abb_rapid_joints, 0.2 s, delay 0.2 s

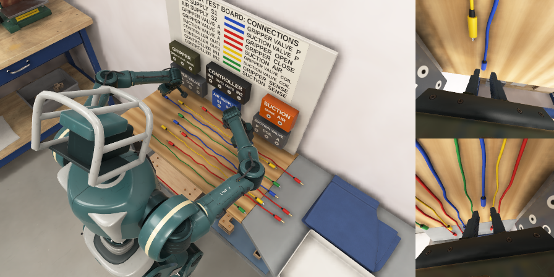R joints 80 10 -91 63 -119 103 -49, 567 -140 56, 9 -49 -87, 98 18 0, 26. L joints 87 40 -105 67 66 -85 114, 579 408 52, 6 49 -87, -99 13 0, 24. Torso joints 405. Base. Camera -78 -468 1105, 44 40 -81, 66 -75 -1
T_ROB_R: MoveAbsJ [80.1,10.1,-91.4,62.6,-119.4,103.1,-48.6], vmax, fine, tool0;
T_ROB_R: g_MoveTo 25.6;
T_ROB_L: MoveAbsJ [87.2,40.4,-104.6,67.2,66.3,-85.4,114.4], vmax, fine, tool0;
T_ROB_L: g_MoveTo 23.5;
Set_torso [405.4];
Set_base [0.0,0.0,0.0];

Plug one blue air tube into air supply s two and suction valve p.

T_ROB_R: MoveAbsJ [79.1,10.6,-91.9,62.4,-119.9,101.5,-48.7], vmax, fine, tool0;
T_ROB_L: MoveAbsJ [85.8,39.9,-104.6,64.6,65.9,-83.7,113.0], vmax, fine, tool0;
Set_base [0.0,-0.2,0.0];
